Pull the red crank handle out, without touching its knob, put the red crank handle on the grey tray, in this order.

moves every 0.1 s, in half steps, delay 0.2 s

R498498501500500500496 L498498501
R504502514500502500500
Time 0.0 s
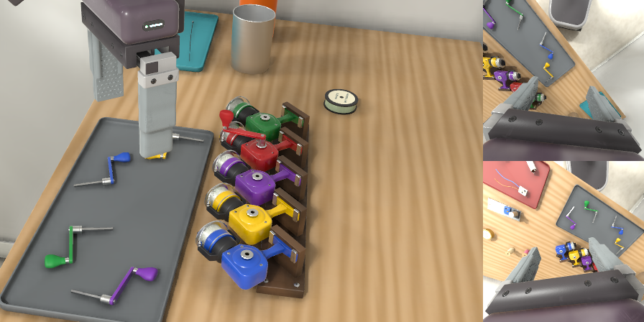C536 R477583382500600500446500584094e433473376 L456590469499600500446500584094e406485460

R515508534500508500491
R527516556500512500500
R536522574501516498494
R542526582501520498500
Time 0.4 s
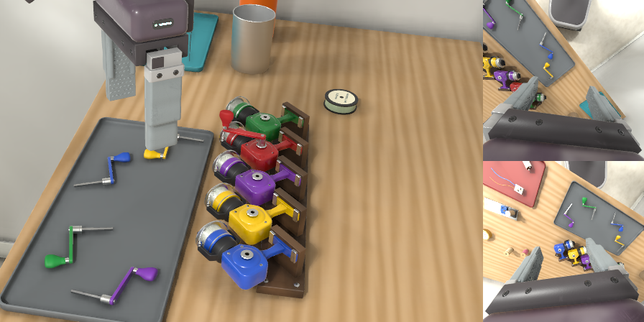C536 R481586389500600500450500587084e437475380 L456590469499600500446499584094e406485460

R542526584500520500492
R542528584500520500500
R540530583502522499492 L496498499
R540532581503524497500
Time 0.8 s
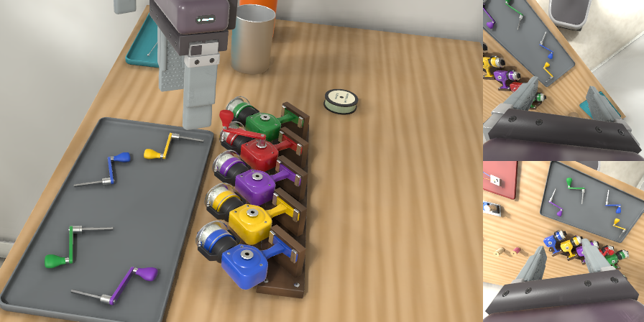C536 R491592407499600499463501593070e447484390 L456590469499600500446500584094e406485460

R540534581502524499491
R542536582501526498500
R540540581501528498489
R539542579502530499500
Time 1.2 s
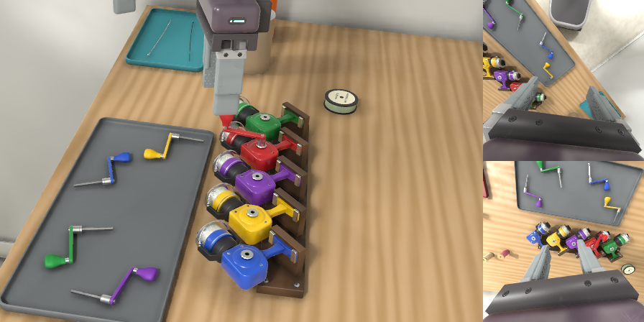C536 R500599424499600499481501598053e455495400 L456590469499600500446500584094e406485460

R538546576502530499490
R536548569501532496500
R533550564501534496500
R525544549502530499500
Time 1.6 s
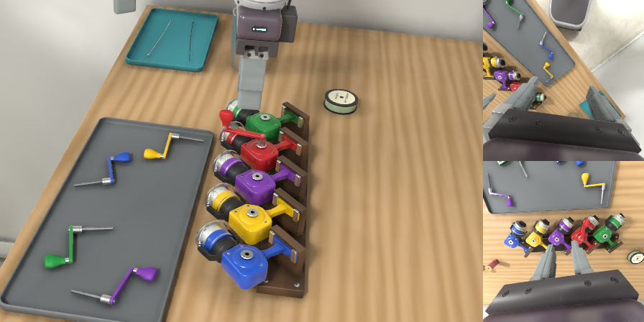C536 R509609440499600499504501600032e461512410 L456590469499600500446500584094e406485460

R517536534502522499500
R509520519503514497500
hold
R498498501
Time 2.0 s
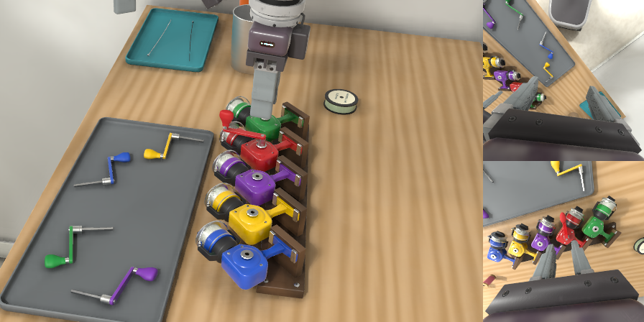C536 R513617448500600500521500598032e463525414 L456590469499600500446500584094e406485460

R498498499500500500500
hold
hold
hold
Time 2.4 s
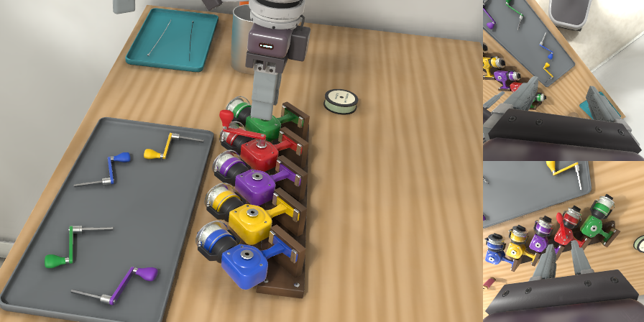C536 R513617448500600500522500598032e463526415 L456590469499600500446500584094e406485460

R496498499
hold
R494496498
R494496498
hold
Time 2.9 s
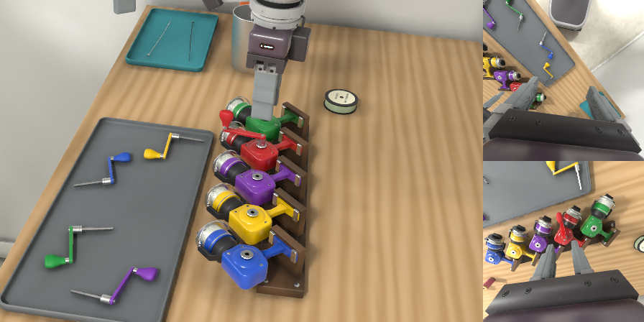C536 R513617448500600500522500598032e463525415 L456590469499600500446500584094e406485460

hold
R498520501501500498497
R497542503501502498492
R497556503
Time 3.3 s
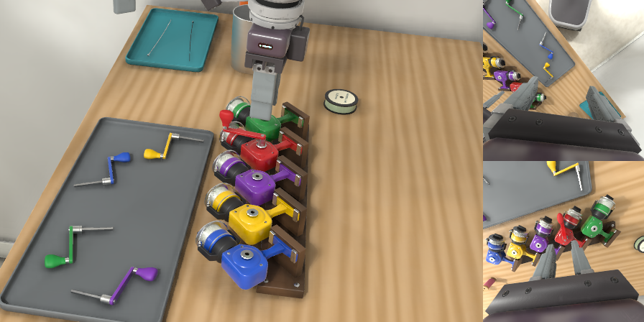C536 R513618448500600500522500598030e463526415 L456590469499600500446500584094e406485460

R499556502500502500500
R498542499
R498524499
R496510499
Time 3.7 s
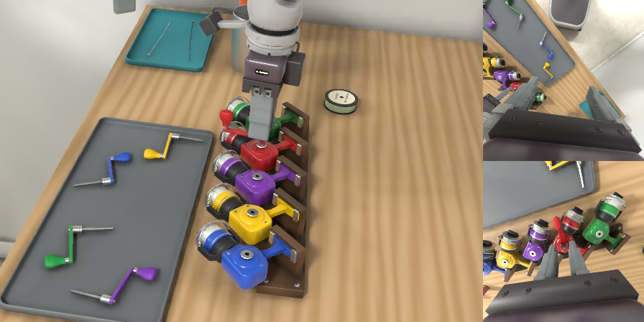C536 R513630449500600500523500597024e464537416 L456590469499600500446500584094e406485460

R496502499501500498497
hold
R498496499500500500479
hold
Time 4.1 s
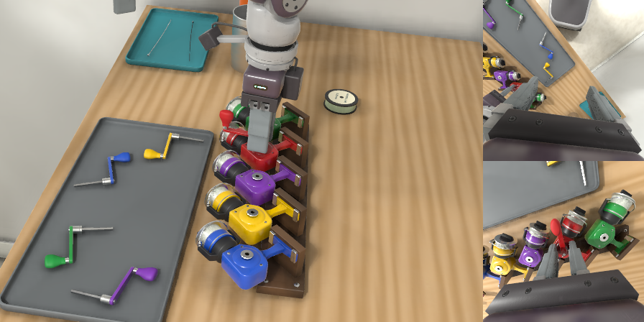C536 R513632449501600500523500597021e464538416 L456590469499600500446500584094e406485460

hold
R496498499
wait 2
R498490499
R498482499
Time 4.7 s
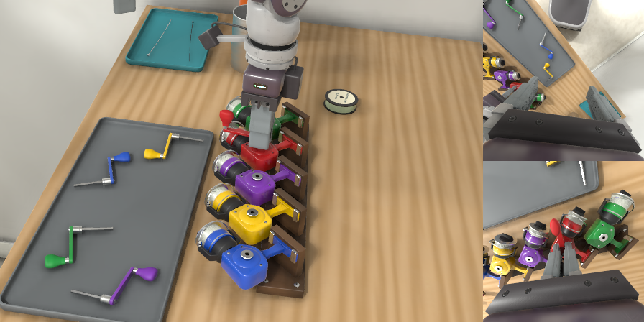C536 R513632449500600500523500597009e464538416 L456590469499600500446500584094e406485460

R496470499
R496460499
R496452499
R498452499
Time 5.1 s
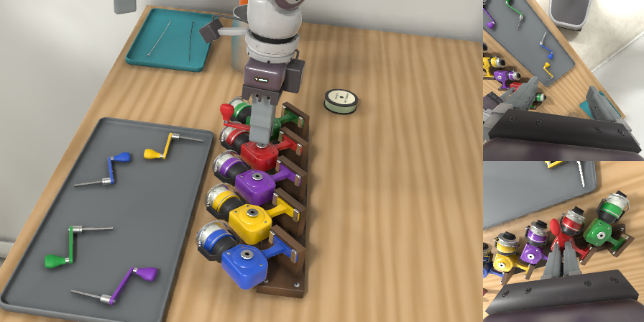C536 R513627449500600500523500597009e464533415 L457590469499600500446500584094e406485460

R498460499
R498468499
R498480499
hold
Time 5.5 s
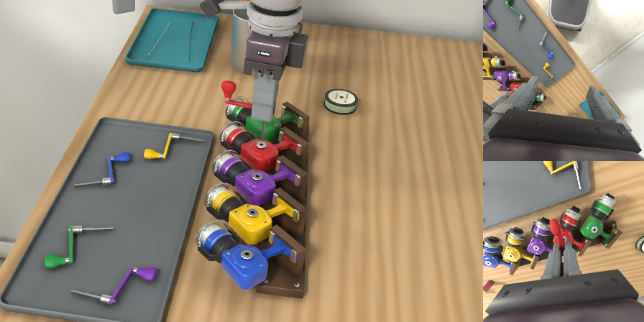C536 R513619449500600500523500597009e463526415 L456590469499600500446500584094e406485460

hold
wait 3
Re505496504 Le500502500
R489498497503498497500
R472494489507496490500
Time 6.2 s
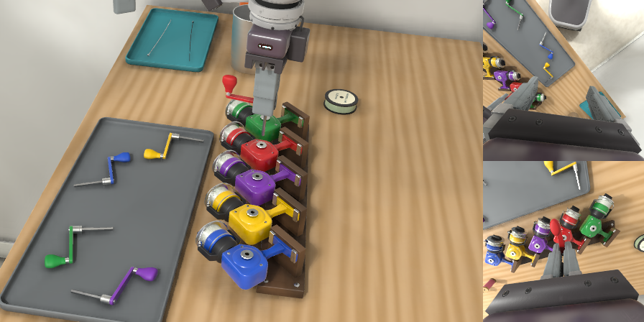C536 R513618449500600500523500597009e464525415 L456590469499600500446500584094e406485460

R453492482511492483500
R438492475515490477500
R431494471516488474500
R431498471518488474500
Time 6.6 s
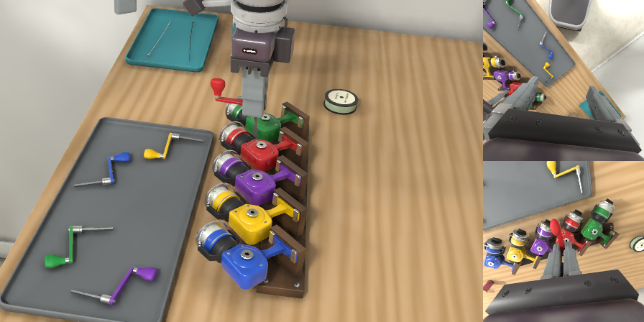C536 R507618446510599507518491598009e458510413 L456590469499600500446500584094e406485460

R438504471516488474500
R443510473517488472500
R446516478519488472500
R450520479521486473500
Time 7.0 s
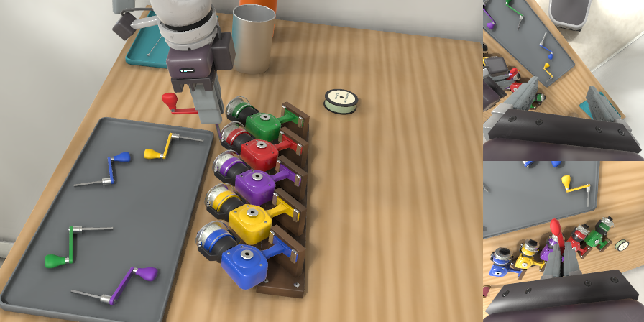C536 R493618440529593521506476597009e451502409 L456590469499600500446500584094e406485460

R454526480519486472500
R460534482519488472500
R466542481519488472500
R472550483521488471500
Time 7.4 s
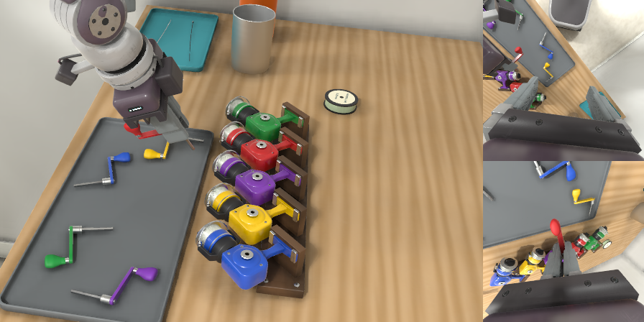C536 R482623436544582537490464593009e450509409 L456590469499600500446500584094e406485460

R477554487518490476500
R482552490511494484500
R489544495
R494532498
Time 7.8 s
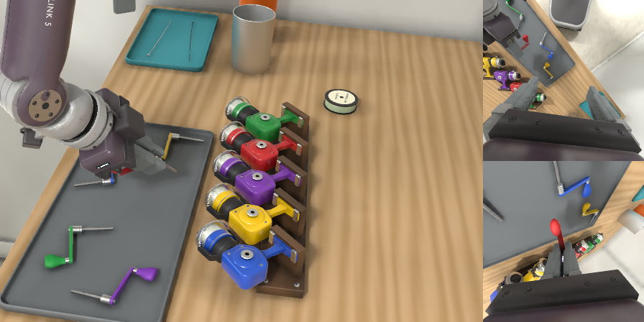C536 R477636432554567551475455586009e453529408 L456590469499600500446500584094e406485460

R498518499
R498508499
R498500499501500498500
hold
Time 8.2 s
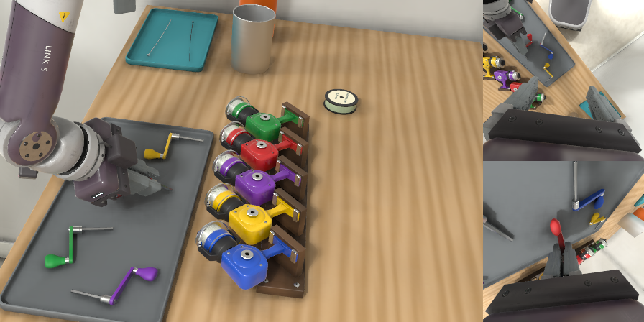C536 R476641432555566551475455586009e453535408 L456590469499600500446500584094e406485460

hold
R500498500500500500511
R501498496500500500523
R501498490
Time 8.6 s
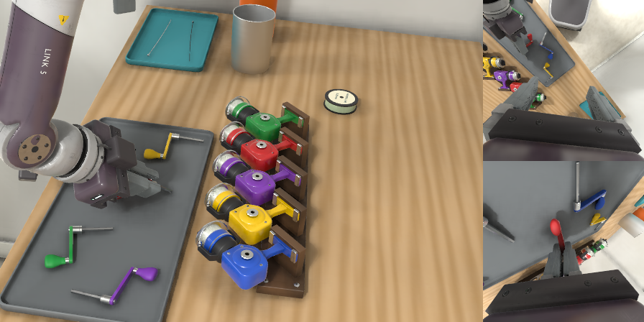C536 R476641432555566551475455585010e453535408 L456590469499600500446500584094e406485460

R502498486500500500511
R502498486
R502498486500500500504
R500490485498500501500
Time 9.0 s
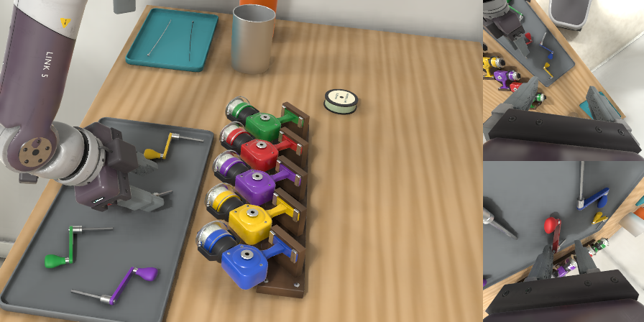C536 R477641430555566551475455585043e455535406 L456590469499600500446500584094e406485460

R498480487496500505513
R493456489491500510500
R489434488485500514520
R485414487482500520500
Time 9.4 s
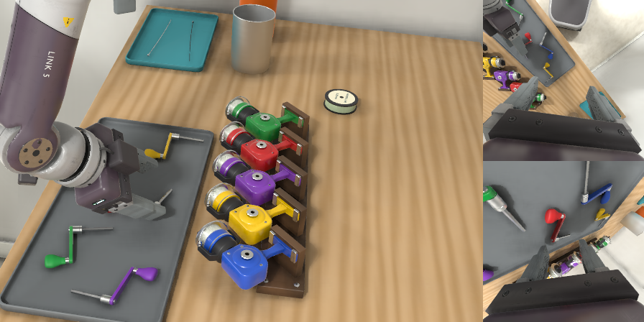C536 R477636427552570549476457587060e455528403 L456590469499600500446500584094e406485460

R483406487479500523514
R483410487479500523500
R484426489482500520500
R490456493
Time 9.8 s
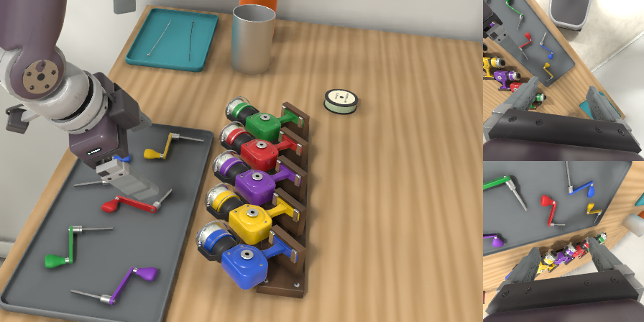C536 R474620424542582539482465592094e449501401 L456590469499600500446500584094e406485460

R496484499
hold
hold
hold
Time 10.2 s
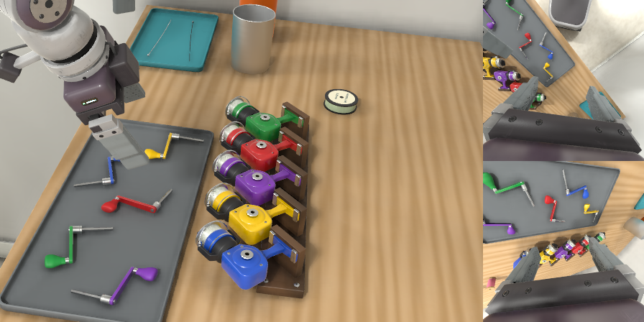C536 R473612423537586534484470594094e445493399 L456590469499600500446500584094e406485460

hold
hold
hold
R498498499
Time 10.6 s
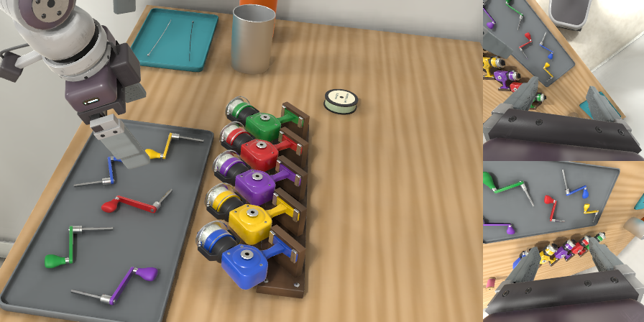C536 R473612423537586534484470594094e445493399 L456590469499600500446500584094e406485460

hold
hold
hold
hold
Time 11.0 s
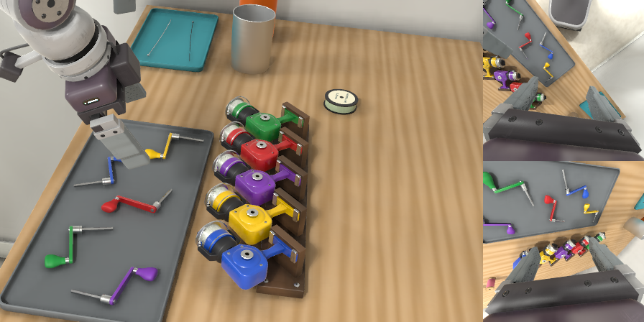C536 R473612423537586534484470594094e445493399 L456590469499600500446500584094e406485460

hold
hold
hold
hold
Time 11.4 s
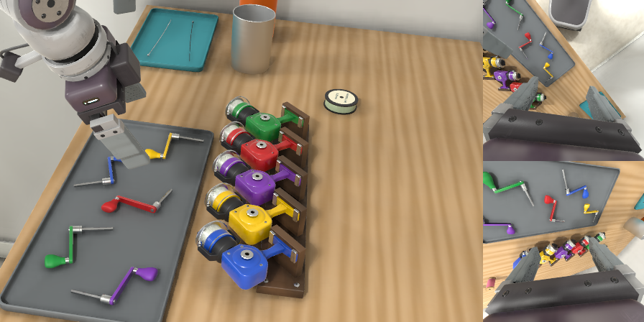C536 R473612423537586534484470594094e445493399 L456590469499600500446500584094e406485460

done
